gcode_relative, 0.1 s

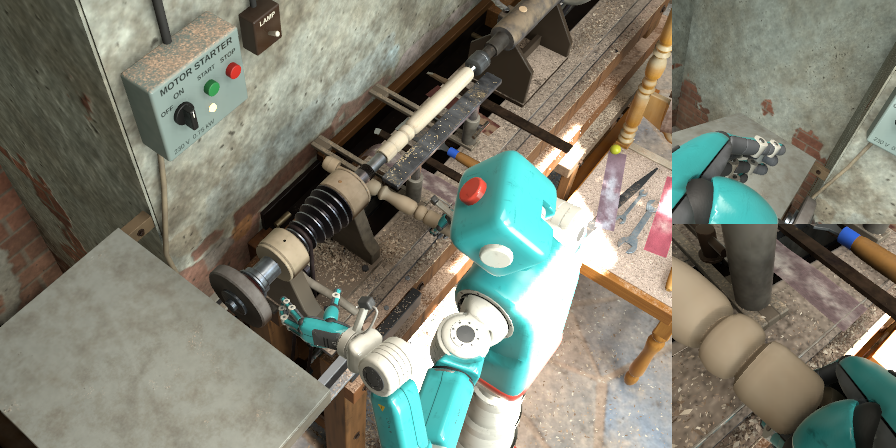R 285 -158 28, 39 51 -77, 28 -86 -43, 0, tips 11 28 78, 14 33 80, 3 29 78, -8 35 78, -18 37 71. L 211 302 446, 74 -62 -28, -63 -77 3, 63, tips 10 8 81, 14 -69 82, 3 -70 83, -8 -70 80, -19 -69 68. Camera -184 698 1409, 38 -44 -81, -77 -63 -2

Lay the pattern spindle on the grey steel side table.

T1 G91 G1 X-10.3 Y-4.3 Z1.8 A2.5 B1.0 C2.9 S0.0
T1 M100 (little) -0.5 -1.8 -0.4
T2 G91 G1 X5.0 Y-8.9 Z-3.1 A3.0 B0.0 C-0.8 S63.4
